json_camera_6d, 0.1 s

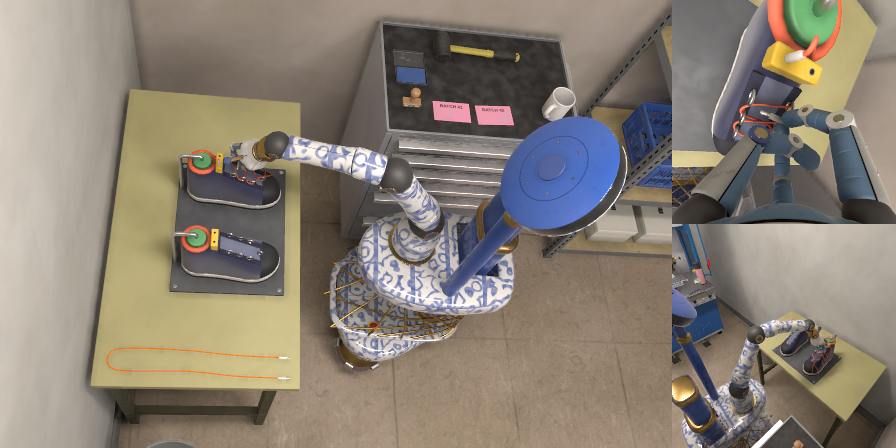R -290 -189 2040, -53 9 84, 18 -96 21, 14, tips 0 28 101, 8 2 135, -8 1 135. Base. Camera 1962, 17 -43 -89
{"arm": {"position": [-0.290, -0.189, 2.040], "rotation": [-0.829, -0.260, -0.495, 0.176, -0.962, 0.210], "gripper": 0.014, "thumb": [0.000, 0.028, 0.101], "index": [0.008, 0.002, 0.135], "middle": [-0.008, 0.001, 0.135]}, "base": [0.000, 0.000, 0.000]}

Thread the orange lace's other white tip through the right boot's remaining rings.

{"arm": {"position": [-0.290, -0.189, 2.041], "rotation": [-0.829, -0.258, -0.496, 0.177, -0.963, 0.205], "gripper": 0.001, "thumb": [0.000, 0.028, 0.100], "index": [-0.003, -0.001, 0.128], "middle": [0.003, 0.000, 0.129]}, "base": [0.000, 0.000, 0.000]}
